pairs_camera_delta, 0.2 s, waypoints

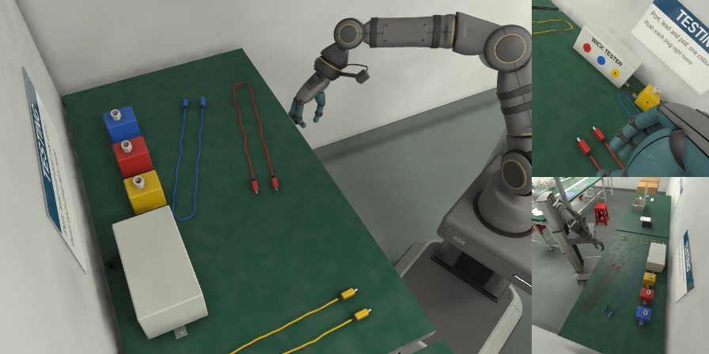R 102 -134 1097, 7 72 69, -91 32 -25, 22, tips 13 22 104, 18 56 105, 3 57 105. Base. Camera 940, -1 -64 -77

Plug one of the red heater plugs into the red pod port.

position x=-53 y=+36 z=+15 rotation rx=-1.1 ry=+3.4 rz=+4.3 grip=+2 thumb thumb_x=+0 thumb_y=-1 thumb_z=+0 index index_x=+0 index_y=+2 index_z=+0 middle middle_x=+0 middle_y=+1 middle_z=+0
